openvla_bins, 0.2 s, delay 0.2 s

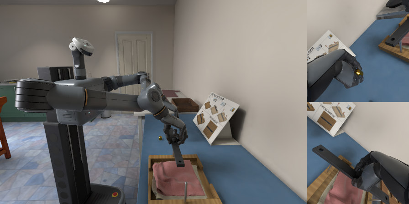R 94 169 646, 2 97 25, 100 -3 3, 20, tips 17 26 123, 25 63 125, 6 63 124, -14 43 56. L 105 120 910, 1 97 25, -98 -4 20, 13, tips 16 -31 123, 25 -60 124, 6 -60 124, -13 -55 121. Base. Camera 502, 0 -97 -25

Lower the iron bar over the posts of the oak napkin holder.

133 132 120 128 128 128 15 128 128 128 128 128 128 128 128 128 128 128 128 127 129 121 128 126 128 1 128 128 128 128 128 128 128 128 128 128 128 128 128 128 128
